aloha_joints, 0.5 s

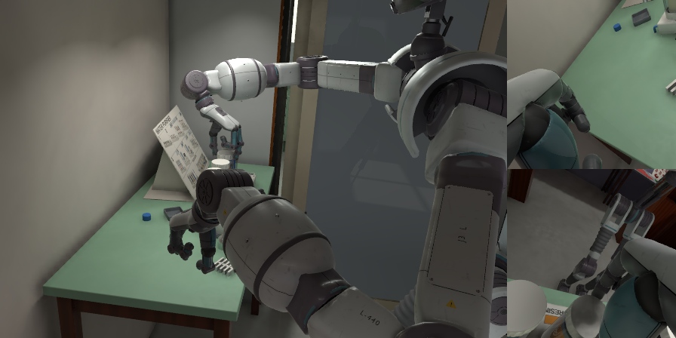R joints 105 53 -91 88 116 -108 -126, 631 -339 204, -1 -1 -100, -96 27 1, 39, tips 21 17 153, 21 98 155, 9 55 93. L joints 36 60 -24 129 55 -67 15, 562 251 134, 0 0 -100, -85 53 0, 18, tips 24 -31 133, 25 -86 136, 9 -54 93. Torso joints 497. Base. Camera 315 1028 663, 15 -93 -34, -98 -18 6
[0.630, 1.054, -0.417, 2.250, 0.953, -1.170, 0.259, 0.15, 0.024, -0.031, 0.133, 0.025, -0.086, 0.136, 0.009, -0.054, 0.093, 1.833, 0.920, -1.590, 1.528, 2.024, -1.886, -2.195, 0.33, 0.021, 0.017, 0.153, 0.021, 0.098, 0.155, 0.009, 0.055, 0.093, 0.497, 0.000, 0.000, 0.000]

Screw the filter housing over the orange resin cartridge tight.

[0.631, 1.053, -0.417, 2.251, 0.952, -1.170, 0.260, 0.15, 0.024, -0.031, 0.133, 0.025, -0.085, 0.135, 0.009, -0.054, 0.093, 1.829, 0.927, -1.585, 1.526, 2.033, -1.866, -2.150, 0.27, 0.021, 0.022, 0.153, 0.021, 0.093, 0.155, 0.009, 0.055, 0.093, 0.497, 0.000, 0.000, 0.000]
